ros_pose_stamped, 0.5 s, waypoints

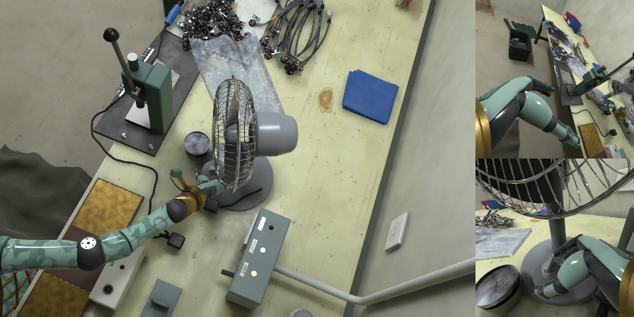R 506 -544 57, 72 31 -62, 39 -92 -1, 43, tips 13 0 104, 13 76 105, 5 37 62. L 408 53 310, -20 -91 -36, -90 3 43, 81, tips 13 10 103, 18 -89 104, 3 -89 105. Camera 48 -668 1189, 42 6 -91, 37 -92 11
right_pose: {position: {x: 0.5063, y: -0.5440, z: 0.0572}, orientation: {x: -0.882, y: -0.179, z: -0.427, w: 0.091}}
right_gripper: {position: 0.0432}
right_thumb: {thumb_x: 0.0132, thumb_y: 0.0004, thumb_z: 0.1043}
right_index: {index_x: 0.0130, index_y: 0.0757, index_z: 0.1051}
right_middle: {middle_x: 0.0051, middle_y: 0.0366, middle_z: 0.0624}
left_pose: {position: {x: 0.4082, y: 0.0533, z: 0.3101}, orientation: {x: 0.655, y: -0.499, z: 0.241, w: 0.514}}
left_gripper: {position: 0.0806}
left_thumb: {thumb_x: 0.0127, thumb_y: 0.0103, thumb_z: 0.1033}
left_index: {index_x: 0.0178, index_y: -0.0890, index_z: 0.1043}
left_middle: {middle_x: 0.0034, middle_y: -0.0895, middle_z: 0.1053}

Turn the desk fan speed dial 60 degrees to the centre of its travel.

right_pose: {position: {x: 0.5105, y: -0.5480, z: 0.0459}, orientation: {x: -0.882, y: -0.178, z: -0.428, w: 0.090}}
right_gripper: {position: 0.0293}
right_thumb: {thumb_x: 0.0132, thumb_y: 0.0094, thumb_z: 0.1043}
right_index: {index_x: 0.0131, index_y: 0.0646, index_z: 0.1051}
right_middle: {middle_x: 0.0049, middle_y: 0.0367, middle_z: 0.0617}
left_pose: {position: {x: 0.4085, y: 0.0534, z: 0.3100}, orientation: {x: 0.655, y: -0.499, z: 0.241, w: 0.514}}
